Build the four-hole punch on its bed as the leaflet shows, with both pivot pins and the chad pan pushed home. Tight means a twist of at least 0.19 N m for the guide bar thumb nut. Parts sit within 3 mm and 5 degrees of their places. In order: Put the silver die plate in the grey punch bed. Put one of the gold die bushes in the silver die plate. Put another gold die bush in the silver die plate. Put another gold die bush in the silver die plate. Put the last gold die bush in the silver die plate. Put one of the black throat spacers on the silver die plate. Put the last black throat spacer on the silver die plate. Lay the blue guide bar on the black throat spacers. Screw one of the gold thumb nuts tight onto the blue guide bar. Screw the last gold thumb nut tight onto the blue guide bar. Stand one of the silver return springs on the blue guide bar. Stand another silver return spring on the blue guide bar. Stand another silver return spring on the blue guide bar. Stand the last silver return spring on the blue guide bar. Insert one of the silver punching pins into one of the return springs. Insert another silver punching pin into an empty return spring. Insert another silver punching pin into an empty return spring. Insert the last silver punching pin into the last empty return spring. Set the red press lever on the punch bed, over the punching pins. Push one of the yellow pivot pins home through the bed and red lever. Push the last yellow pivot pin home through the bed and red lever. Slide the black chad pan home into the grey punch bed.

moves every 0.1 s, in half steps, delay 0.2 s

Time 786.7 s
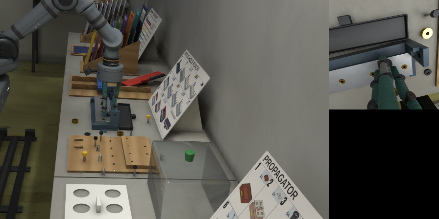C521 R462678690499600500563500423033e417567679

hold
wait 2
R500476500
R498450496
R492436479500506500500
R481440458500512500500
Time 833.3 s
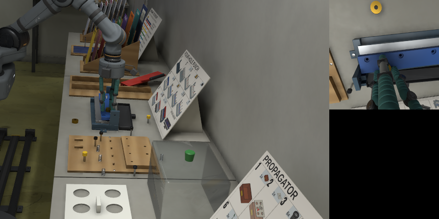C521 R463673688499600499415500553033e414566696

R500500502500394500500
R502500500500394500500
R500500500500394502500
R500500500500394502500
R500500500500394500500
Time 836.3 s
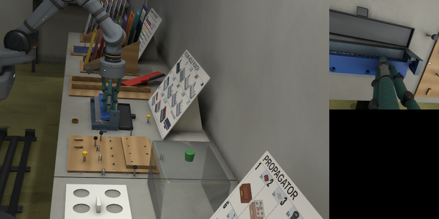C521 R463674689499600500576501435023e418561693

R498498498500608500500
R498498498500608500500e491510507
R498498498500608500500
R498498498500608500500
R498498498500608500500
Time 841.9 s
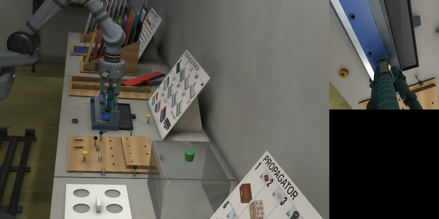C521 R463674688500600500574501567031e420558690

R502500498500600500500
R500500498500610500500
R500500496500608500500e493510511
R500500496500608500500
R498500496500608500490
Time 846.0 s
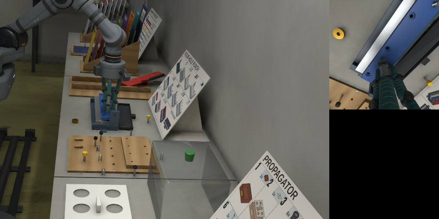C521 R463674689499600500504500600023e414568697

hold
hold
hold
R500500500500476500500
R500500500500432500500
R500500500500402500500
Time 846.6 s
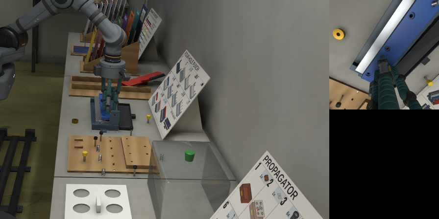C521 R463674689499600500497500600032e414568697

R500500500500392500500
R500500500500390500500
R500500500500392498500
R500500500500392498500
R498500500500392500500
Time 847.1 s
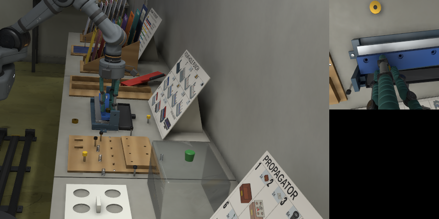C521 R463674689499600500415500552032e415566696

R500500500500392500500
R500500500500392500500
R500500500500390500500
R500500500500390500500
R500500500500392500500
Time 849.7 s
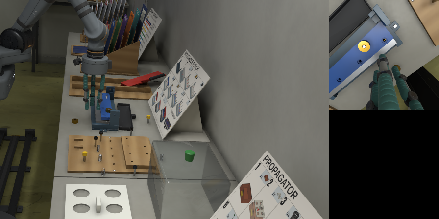C521 R445672685500600500527500404036e404554693

R457516491500464500500
R459516491500466502500
R466520493498472502500
R476522496498480502500
R488514499500490502500
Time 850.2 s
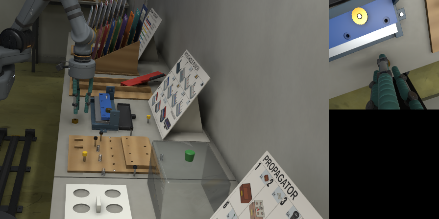C521 R433676683500600500558500418036e401553692

R498504498500496500500
R498500498500500500500
R498500500
R500504500
R502518500
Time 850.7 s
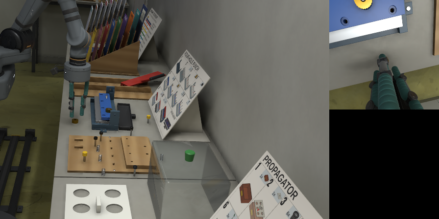C521 R431679682499600500564500423036e402553691

R502532498
R500534498
R500526500
R500514500
hold
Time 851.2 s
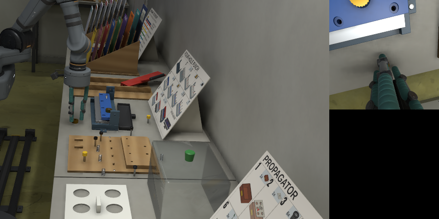C521 R431685682499600500563501423036e408557690

hold
R500498500500500500481
hold
hold
hold
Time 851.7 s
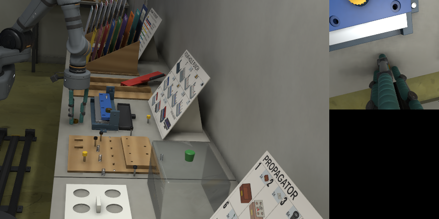C521 R431686682499600500563500423030e408558689

hold
hold
hold
R500500500500500500490
hold
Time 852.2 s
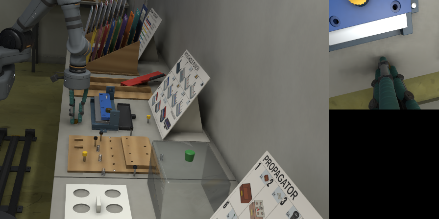C521 R431686682499600500563500423023e408558689

hold
hold
hold
R504474506
R509448517
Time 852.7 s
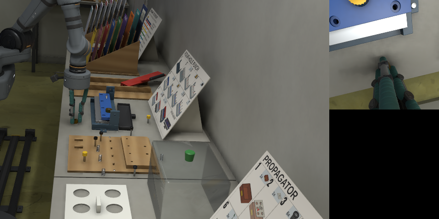C521 R431686682499600500563500423022e408558689

R523444544
R539454571
R551466588
R553474594
R553478594
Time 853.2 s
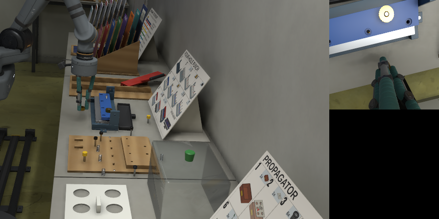C521 R439673696499600499563500423022e402553700

R553478594
R553480594
R551482590
R540492573
R528502550
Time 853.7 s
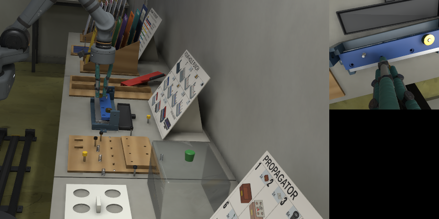C521 R452668719499600498563500423022e406557710

R516504525
hold
R500500500502500498500
hold
hold
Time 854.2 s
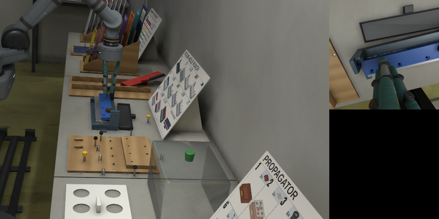C521 R457668728499600499563500423022e410560715

R500508498
R500516498
R500516500
R500510500
hold
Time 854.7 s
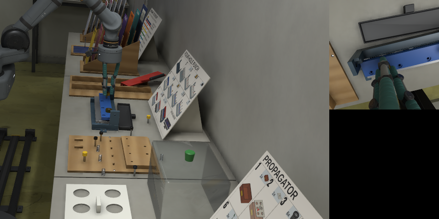C521 R457670728499600500563500423022e411561715

hold
hold
R500504500
R500506500
R500506500
R500506498500506500500
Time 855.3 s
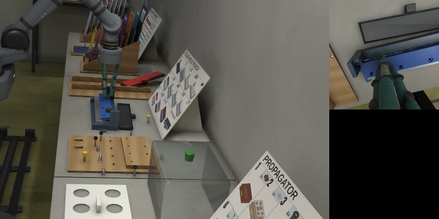C521 R457672728500600500563500423022e411561715

R500504498500542500500
R500502498500582500500
R500502498500600500500e491514507
R500502498500602500500
R500502498500604500500
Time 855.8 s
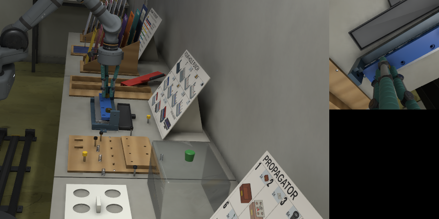C521 R457672728499600500518500402022e410563716

R500502498500604500500
R500502498500602500500
R500502498500604500500
R498502498500602500500
R498502498500602500500
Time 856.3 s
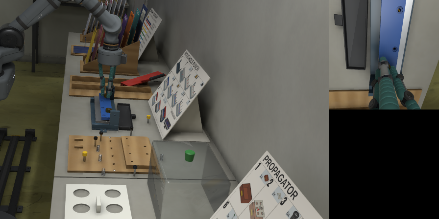C521 R457672728499600500436499423022e409565717

R498502498500602500500
R498502498500602500500
R498502498500604500500
R498502500500604500500
R498502500500602500500
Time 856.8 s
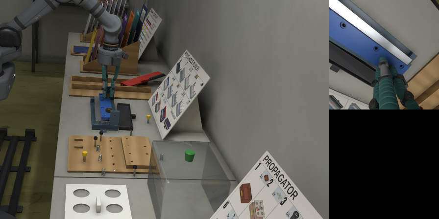C521 R457672728500600499402500519022e408567718

R498502500500602500500e492512503
R500502500500602500500
R500502500500594500500
R500502500500560500500
hold
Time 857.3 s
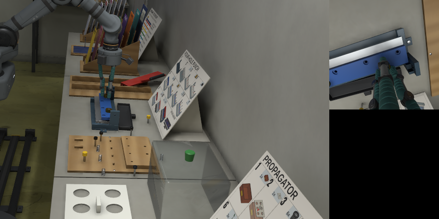C521 R457672728499600499458500591022e406569718

hold
hold
R500502500500456500510
R500502500500410500500
R500502500500394500500
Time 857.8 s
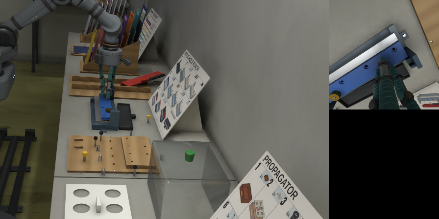C521 R457673728499600499456500590024e407569718

R500500502500396500500
R500500500500396500500
R500500500500394500500
R500500500500394500500e502500500
R500500500500396500500
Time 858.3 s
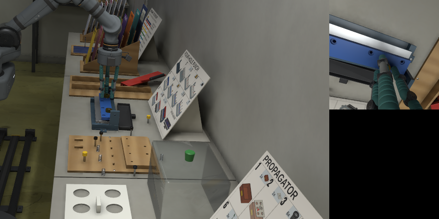C521 R457673728500600499401500511033e408566718

R500500500500396500500
R500500500500396502500
R500500500500394502500
R500500500500396500500
R500500500502396500500
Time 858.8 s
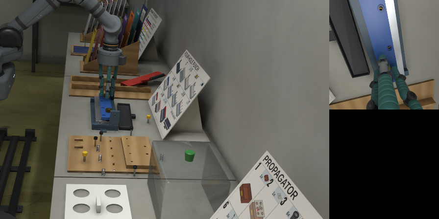C521 R457673728499600499436499423033e409565717

R500500500500396500500
R502500500500394500500
R500500500500396502500
R500500500500396502500
R500500500500396500500
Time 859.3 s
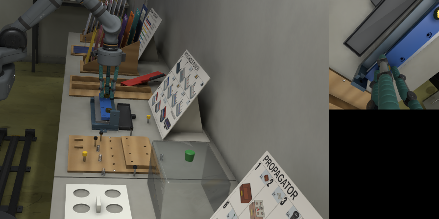C521 R457673728499600499530499405033e411563716

R500500500500396500500
R500500500500396500500e504500498
R500502500500396502500
R500500500500396502500
R500500498500396500500
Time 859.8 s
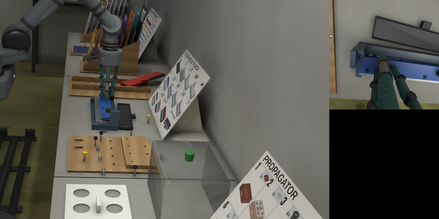C521 R457673728499600499596500473033e412562715

R500500500500396500500
R498500500500396500500
R500500500500396500500
R500500500500396502500
R500500500500412502483
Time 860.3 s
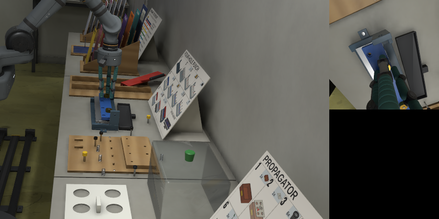C521 R457673728500600499575501566033e414560713

R500500500500484500500
R500500500500564500500e491504507
R500500500500602500500
R500500502500608500500
R500500500500606500500
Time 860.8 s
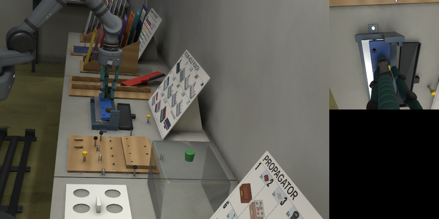C521 R457673728499600499580501561032e414561713

R500500498500606500500
R502500500500608498500
R502500500500606498500
R502500498500606500500
R502500498500606500490
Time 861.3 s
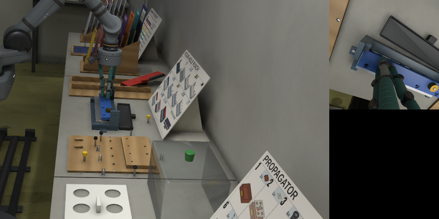C521 R457673728499600500597500474023e413561715

R500500498500608500500e487512509
R500500498500608500500
R500500498498606500500
R500500498500606500500
R500500498500606500500
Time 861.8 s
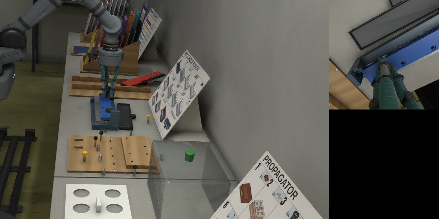C521 R457673728499600500529500404022e411564716

R500500498498608500500
R500500498500606500500
R500500498500606500500
R500500498498608500500
R498500498500608500500
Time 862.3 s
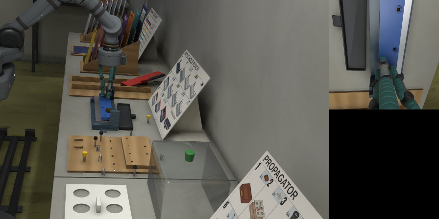C521 R457673728499600500434499425022e410565717

R498500498500606500500
R498498498498606500500
R498498500500606500500
R498498500500606500500
R500498500500608500500e494516506
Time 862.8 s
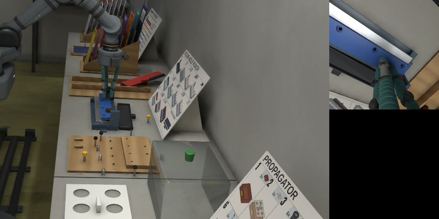C521 R457673728500600500404500526022e408567718

R500498500500606500500
R500498500500606500500
R500498500500600500500
R500498500500562500500
R500498500500522500500
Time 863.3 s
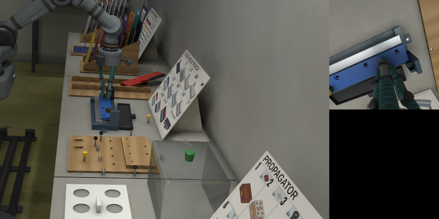C521 R457673728500600499470500595022e406570718

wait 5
R500496500
hold
hold
R500496500500454500510
R500496500500410500500
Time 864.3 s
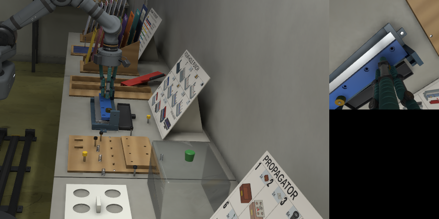C521 R457673728500600499479500598022e406570718

R500500500500394500500
R500502500500394502500
R500500500500392500500
R498500500500392500500
R498500500500394500500
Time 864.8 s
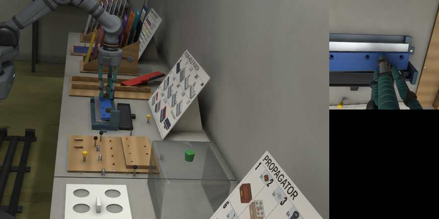C521 R457673728500600499408500540033e407567718

R500500500500394500500
R500500500500394500500
R500502500500394500500e504500498
R500500500500394502500
R500500500500394502500
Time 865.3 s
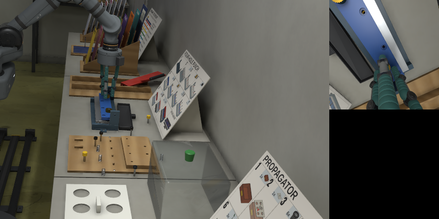C521 R457673728500600499417499444033e409565717

R500500500500394500500
R500500500500392500500
R500500500500392500500
R500500500500394500500
R500500500500396502500
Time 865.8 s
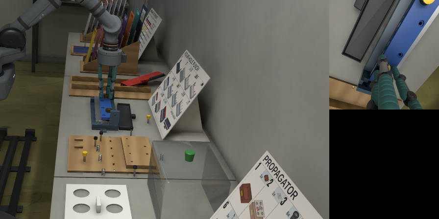C521 R457673728500600499495499400033e410564717

R500500500500394502500
R500500500500394500500
R500500500500394500500e502498498
R500500500500392502500
R500502500500392502500
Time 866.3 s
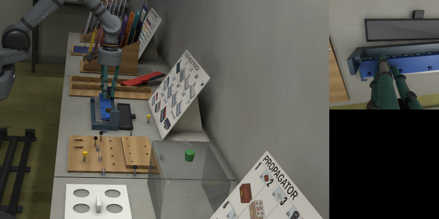C521 R457673728500600499587500451033e412562716

R500502498500394500500
R500500500500394500500
R498498502500394500500
R500500500500394500500
R500500498500392502500
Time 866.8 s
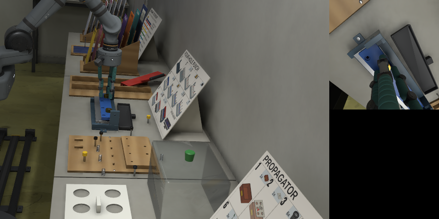C521 R457673728500600499588500548033e414560714

R500500500500408502483
R500500500500484500500
R500500500500564500500e493504508
R500500500500602500500
R502500500500608500500
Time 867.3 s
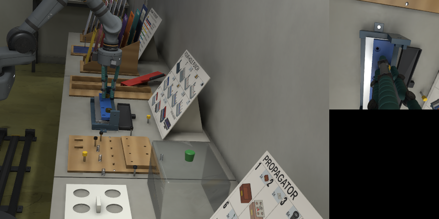C521 R457673728499600499565501576024e414560713

R502500500500608500500
R502500500500608498500
R500500500500606498490
R500500500500606500500
R500500498500608500500
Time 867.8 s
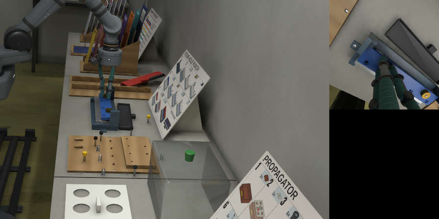C521 R457673728499600499599501484023e413561715

R500500498500608500500e489510507
R500500498500606500500
R500500498500606498500
R500498498500606500500
R500498498500608500500
